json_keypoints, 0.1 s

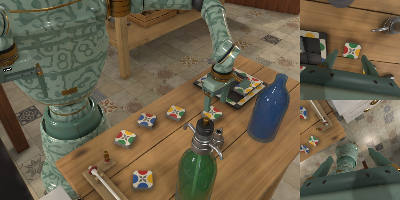R 386 -145 1006, 0 0 -100, 0 -100 0, 110. L 466 447 817, -1 1 -100, 18 -98 -1, 72. Base. Camera 1016 -83 1465, -68 33 -65, 45 89 -1
{"right": {"points": [385.8, -145.1, 1126.4, 385.6, -80.2, 1006.3, 385.6, -210.2, 1006.4]}, "left": {"points": [467.8, 445.6, 936.5, 474.6, 401.3, 816.1, 457.8, 492.0, 817.1]}, "base": [0.0, 0.0, 0.000]}

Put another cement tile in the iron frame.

{"right": {"points": [385.3, -144.8, 1126.6, 385.2, -79.8, 1006.6, 385.2, -209.8, 1006.6]}, "left": {"points": [468.1, 441.8, 928.0, 476.3, 397.2, 807.7, 457.0, 487.5, 808.3]}}
